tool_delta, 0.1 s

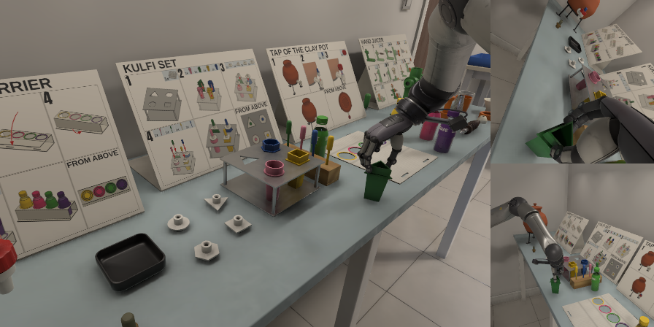R 294 316 613, 0 100 0, -100 0 -10, 29, tips 13 15 105, 20 59 105, 5 54 105, -8 34 55. Base. Camera 399, 1 46 89, 100 -2 0

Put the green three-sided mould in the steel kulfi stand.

R500500482500500503484t501513498i499494499m500495498r500500498
